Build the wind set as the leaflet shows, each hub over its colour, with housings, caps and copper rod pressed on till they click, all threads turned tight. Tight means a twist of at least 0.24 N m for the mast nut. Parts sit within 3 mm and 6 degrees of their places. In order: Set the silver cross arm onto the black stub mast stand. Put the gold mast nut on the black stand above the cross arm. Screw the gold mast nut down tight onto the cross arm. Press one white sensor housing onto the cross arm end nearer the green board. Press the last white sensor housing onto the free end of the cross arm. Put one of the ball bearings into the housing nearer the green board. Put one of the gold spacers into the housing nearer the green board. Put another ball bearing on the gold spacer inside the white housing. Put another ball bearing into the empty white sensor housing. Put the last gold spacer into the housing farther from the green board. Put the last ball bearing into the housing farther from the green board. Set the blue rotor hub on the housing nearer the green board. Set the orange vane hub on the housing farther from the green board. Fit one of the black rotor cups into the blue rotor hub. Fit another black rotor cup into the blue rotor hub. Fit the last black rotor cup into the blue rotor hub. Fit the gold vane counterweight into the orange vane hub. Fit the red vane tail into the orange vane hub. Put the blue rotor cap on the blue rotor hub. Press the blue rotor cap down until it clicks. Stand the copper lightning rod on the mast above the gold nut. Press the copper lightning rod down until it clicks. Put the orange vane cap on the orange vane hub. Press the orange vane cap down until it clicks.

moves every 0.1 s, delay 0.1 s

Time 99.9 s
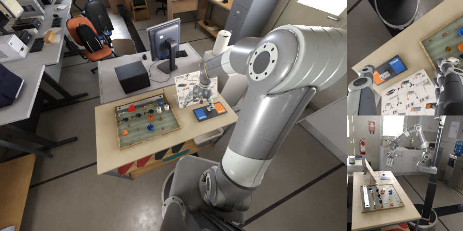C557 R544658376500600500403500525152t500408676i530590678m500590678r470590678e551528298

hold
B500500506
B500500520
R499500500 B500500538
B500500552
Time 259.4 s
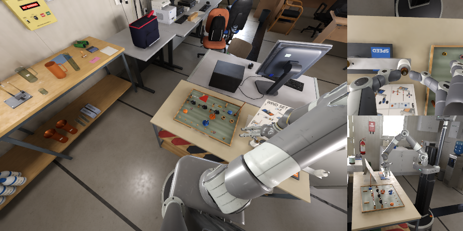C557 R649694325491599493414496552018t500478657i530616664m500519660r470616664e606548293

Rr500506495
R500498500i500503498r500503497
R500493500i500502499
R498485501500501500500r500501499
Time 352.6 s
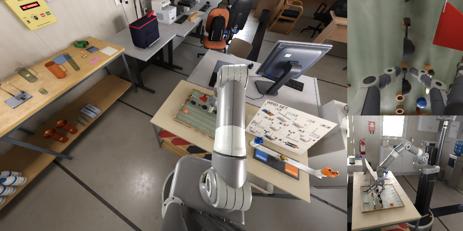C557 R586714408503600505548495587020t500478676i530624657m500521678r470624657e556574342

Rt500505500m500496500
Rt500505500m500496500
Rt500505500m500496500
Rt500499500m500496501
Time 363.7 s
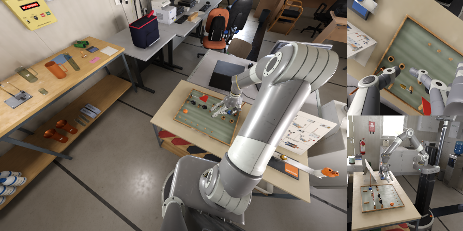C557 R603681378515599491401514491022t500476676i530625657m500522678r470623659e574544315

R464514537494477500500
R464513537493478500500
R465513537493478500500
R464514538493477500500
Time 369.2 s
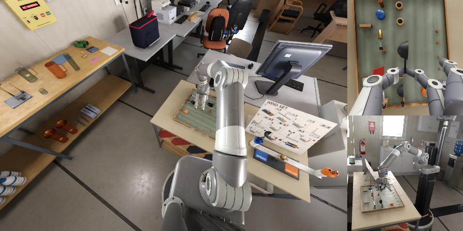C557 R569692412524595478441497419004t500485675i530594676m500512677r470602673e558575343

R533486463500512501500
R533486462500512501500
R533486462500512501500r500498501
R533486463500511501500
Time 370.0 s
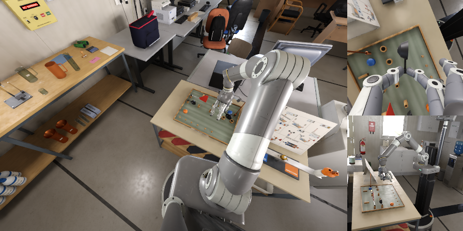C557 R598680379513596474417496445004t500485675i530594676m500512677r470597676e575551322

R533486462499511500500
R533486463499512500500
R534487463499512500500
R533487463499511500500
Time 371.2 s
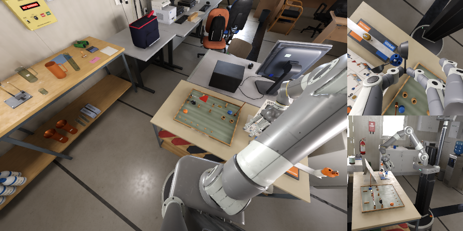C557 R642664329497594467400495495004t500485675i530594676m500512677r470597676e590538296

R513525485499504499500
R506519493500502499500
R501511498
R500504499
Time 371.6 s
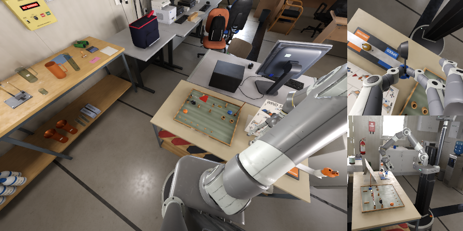C557 R649673321494594466400495503004t500485675i530594676m500512677r470597676e596543297

R500501500
hold
hold
hold
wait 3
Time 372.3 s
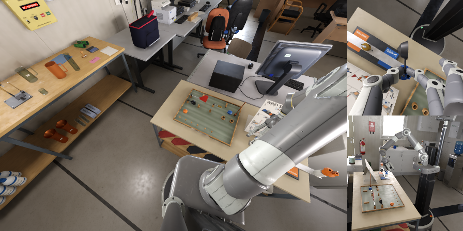C557 R649674321494594466400495502004t500485675i530594676m500512677r470597676e597543297

hold
R500501500
R501503500499500501500
R501505500498499502500
R502506500
R501505501
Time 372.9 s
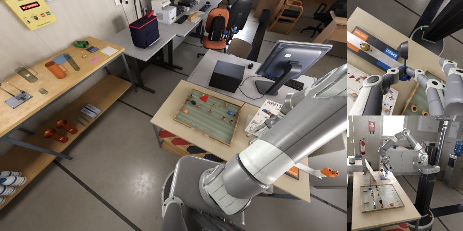C557 R649676321493593465400493502004t500485675i530594676m500512677r470597676e598545298

R500504500
R499503500
R499504500
R499505499
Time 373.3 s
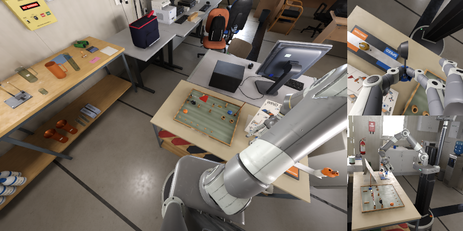C557 R649678321493593464400493502004t500485675i530594676m500512677r470597676e599546299

R499505499501500499500
R500505500501501499500
R499505500501501499500
R500505500
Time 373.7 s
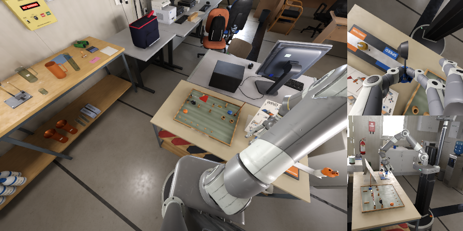C557 R649680321494594465400494503004t500485675i530594676m500512677r470597676e599546299

R499505499501500498500
R499505499
hold
hold
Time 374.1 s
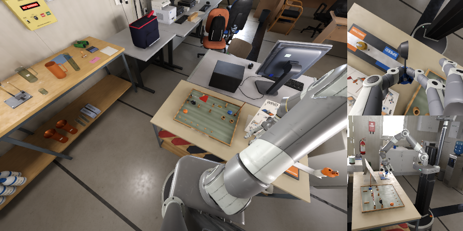C557 R649682321495594466400496503004t500485675i530594676m500512677r470597676e599547300

Rt500512495m500482492r500499500
Rt500504499m500494498r500499500
Rt500499500m500501500r500501500
Rt500498500m500502500r500501500
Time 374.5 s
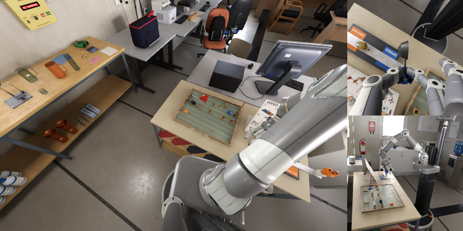C557 R649682321495594466400496503005t500485675i530594676m500513677r470596676e599547299

R500501500500501500500t500496500m500503500
Rt500495500i500502499m500504500r500501499
Rt500493500i500514493m500506500r500514492
Rt500493500i500517491r500517490
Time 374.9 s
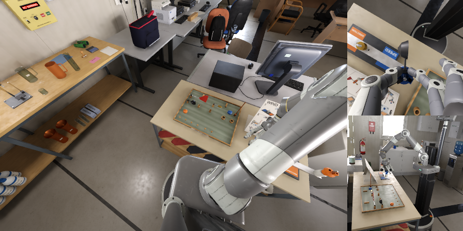C557 R649683321495594466400496503013t500481675i530595676m500517677r470598675e599547299

Rt500496500i500520488r500516490
Ri500518488m500502501r500513491
Rr500511491
Ri500508494r500509493
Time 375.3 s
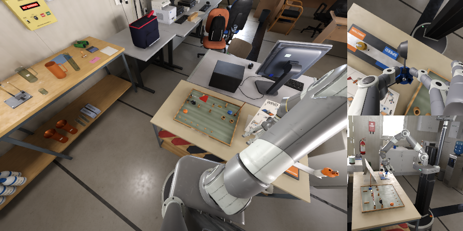C557 R649683321495594466400496503022t500476675i530619662m500521678r470617663e599547299

hold
Ri500502498
R500499500r500501499
R500494500i500502498
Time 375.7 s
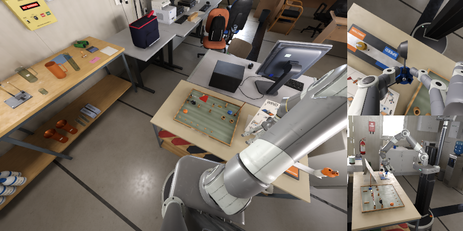C557 R649683321495594466400496503023t500476675i530623659m500522678r470623659e599547299

R499486501i500503497
R495474504500502499500
R490467510501505498500
R480471521502510496500
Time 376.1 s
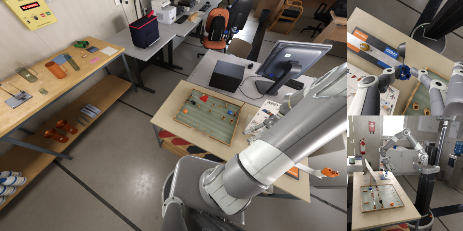C557 R647674322496594467400497506023t500476675i530622659m500522678r470623659e596543298

R470481530502514495500
R465496535502517495500
R464507537502518494500
R464512537503518494500
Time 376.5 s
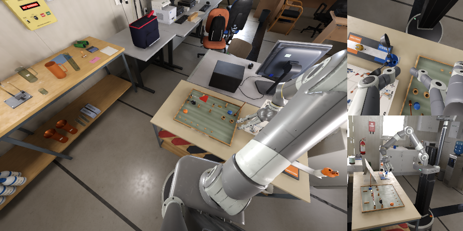C557 R634668335496596471404505528023t500476675i530622659m500522678r470623659e588538298

R464512536503518495500
R464512536503518495500
R464512536504518495500e482505519
R464512537504518495500
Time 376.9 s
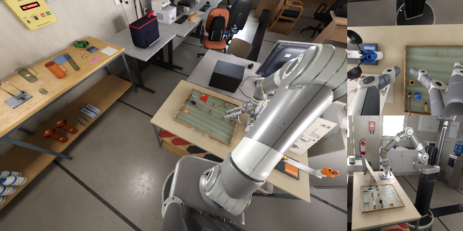C557 R618674352497597476416511554023t500476675i530622659m500522678r470623659e581540306

R464511537504518496500
R464512536504518496500
R464512536504518496500
R464512536504518496500
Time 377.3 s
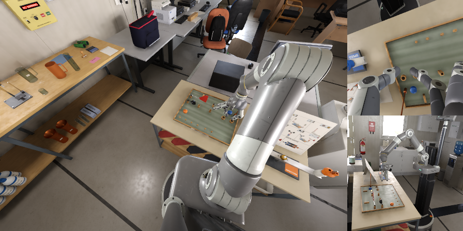C557 R602679368498598482435513575023t500476675i530622659m500522678r470623659e573543315

R464512536504519497500
R464512536504519497500
R464511536504518497500
R463512536504518497500
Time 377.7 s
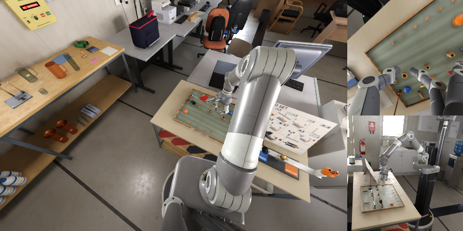C557 R586685384499599487461512591023t500476675i530622659m500522678r470623659e564549323

R464512536504519498500
R465512537504519498500
R465512537504518498500
R464512536505518498500
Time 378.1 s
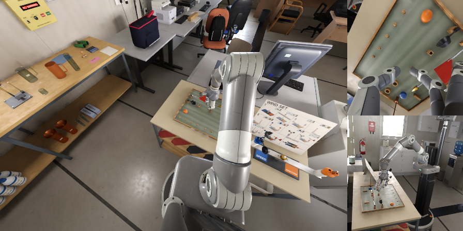C557 R570690401500600492489508599023t500476675i530622659m500522678r470623659e554557332

R464512536505519498500
R464512536505519499500
R464513536505518499500
R464514536505518499500
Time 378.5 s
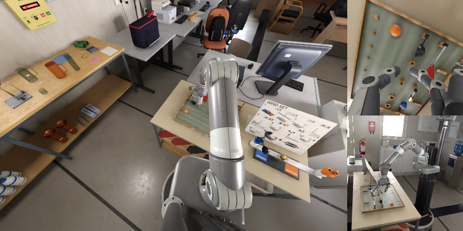C557 R554696417501600498518502598023t500476675i530622659m500522678r470623659e543567339

R466515535504518499500
R470517531504516500500
R476517525504512500500
R484513517503508500500
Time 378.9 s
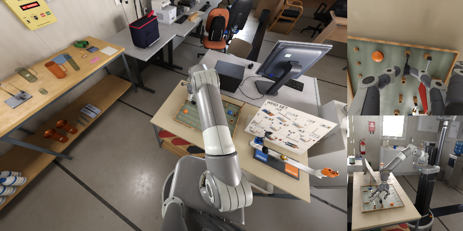C557 R540703431502600502543497590023t500476675i530622659m500522678r470623659e533581344

R491509510502505500500
hold
R500501501
hold
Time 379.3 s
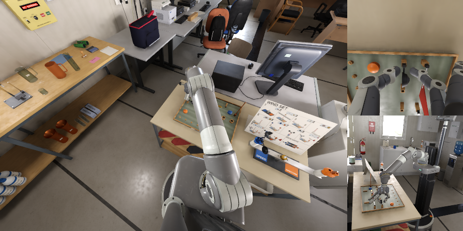C557 R536706435503600504548495587023t500476675i530622659m500522678r470623659e530589346

hold
hold
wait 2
R500503499
R500508499
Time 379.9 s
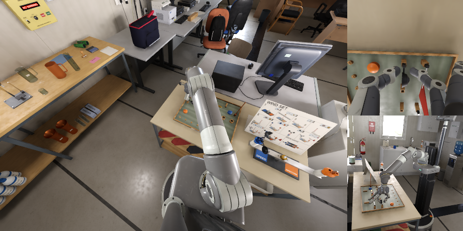C557 R536706435503600504548495588023t500476675i530622659m500522678r470623659e530589346

R500513499501500501500
R500516500
R501514500
R500509500
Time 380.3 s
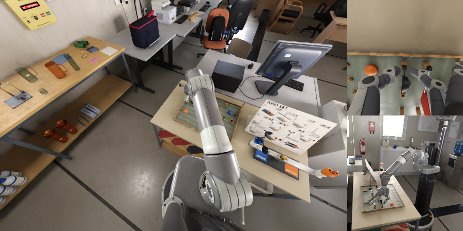C557 R536711435502600505548495587023t500476675i530622659m500522678r470623659e531591347

R500504500
hold
R501500500
hold
Rt500503501i500503498m500495500
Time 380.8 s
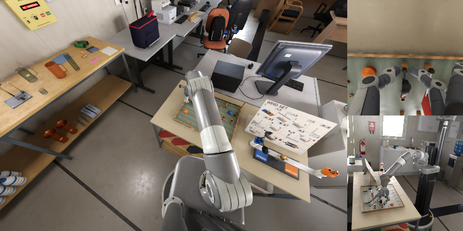C557 R536714435502600505548495587023t500476675i530622659m500522678r470623659e531593348

Rt500504501
Rm500494500
Rt500505500m500494500
Rt500506500m500494500
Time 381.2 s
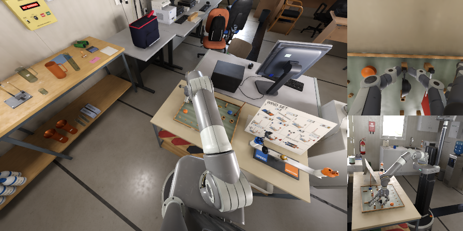C557 R536714435502600505548495587014t500479676i530624657m500517678r470623659e531593348

Rt500506500m500494500
Rt500503500m500494500
Rt500504498i500499501m500493497r500501499
Rt500511495i500494505m500482491r500498501
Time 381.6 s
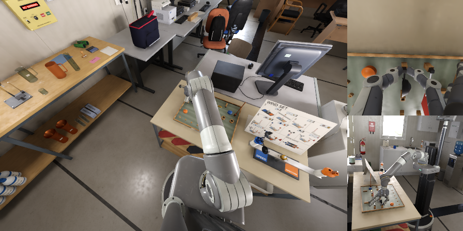C557 R536714435502600505548495587007t500483677i530624657m500513679r470623659e531593348

Rt500518491i500493506m500473485r500494505
Rt500519491i500492506m500472485r500492506
Rt500519491i500492506m500472485r500493505
Ri500492506r500495503
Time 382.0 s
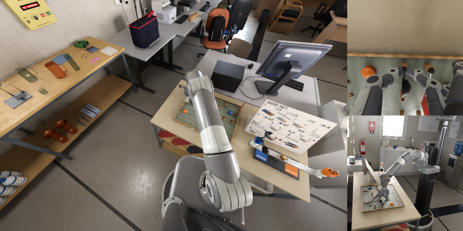C557 R536714435502600505548495587004t500484675i530617663m500511678r470612667e531593348

Ri500492505r500499501
Ri500492505
R500499499i500492505r500503498
R500494499i500492505
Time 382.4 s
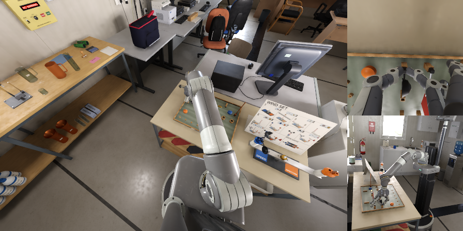C557 R536714435502600505548495587004t500484675i530607669m500511678r470607671e531593348

R500487500i500492505
R500473500i500492504r500501499
R501462498500502500500
R508456491500508500500
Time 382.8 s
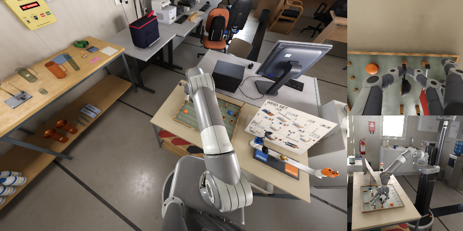C557 R536705435502600505548494587004t500484675i530598675m500511678r470605672e531588346

R517458483499514501500i500498501e498463485
R526468474499521501500
R532480468499527502500
R535487465499531502500
